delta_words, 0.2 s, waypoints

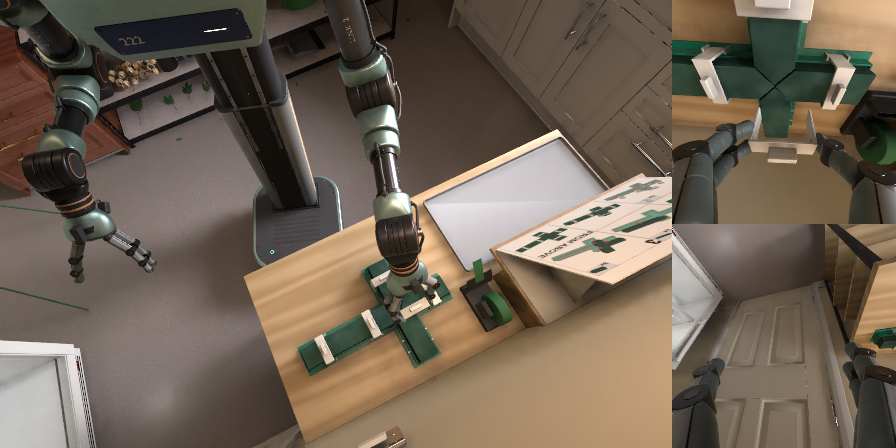R -531 697 180, 6 80 -60, 98 8 20, 126, tips 0 -75 146, 12 74 147, -12 74 147. L 119 819 112, 22 88 -43, 89 0 46, 60, tips 0 38 145, 12 -40 146, -12 -40 146. Base. Camera 943, -7 93 36, 100 7 0

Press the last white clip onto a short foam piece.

R right 0i500500500m500500500 L right 10 down 10 near 48 tipaway 0 close 15t500467489i500528494m500528494 B500500500
